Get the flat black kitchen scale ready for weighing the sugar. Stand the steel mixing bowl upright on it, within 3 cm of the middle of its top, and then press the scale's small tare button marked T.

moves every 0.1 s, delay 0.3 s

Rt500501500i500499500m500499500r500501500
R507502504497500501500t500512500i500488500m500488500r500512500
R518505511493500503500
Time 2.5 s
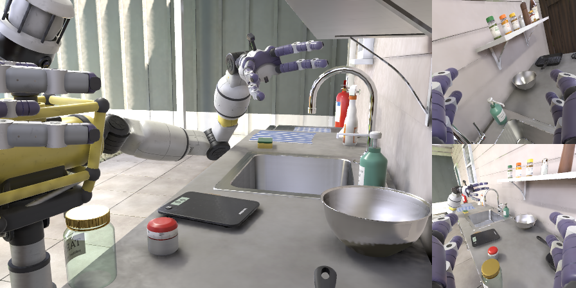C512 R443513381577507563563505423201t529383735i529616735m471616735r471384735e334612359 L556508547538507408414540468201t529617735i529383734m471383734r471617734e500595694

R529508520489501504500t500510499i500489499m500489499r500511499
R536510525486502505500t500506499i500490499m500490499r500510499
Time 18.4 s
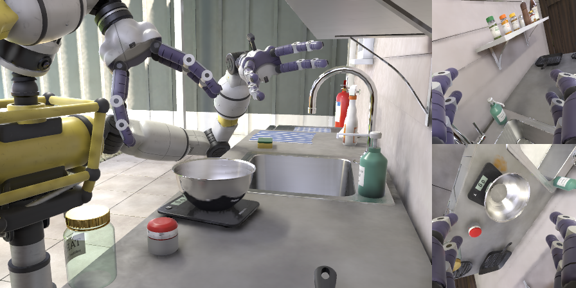C512 R474531478552584483585453525201t530383734i529617735m471616735r471384735e373499397 L556508547538507408414540468201t529617735i529383734m471383734r471617734e500595694

hold
hold
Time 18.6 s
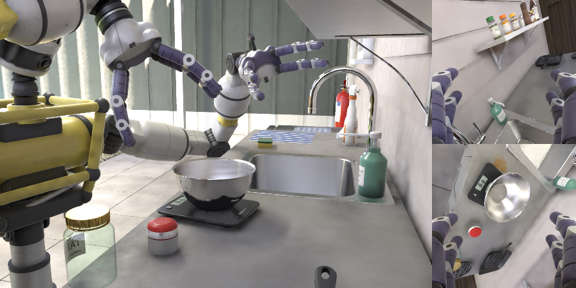C512 R474531478552584483585453525201t530383734i529617735m471616735r471384735e373499397 L556508547538507408414540468201t529617735i529383734m471383734r471617734e500595694

done
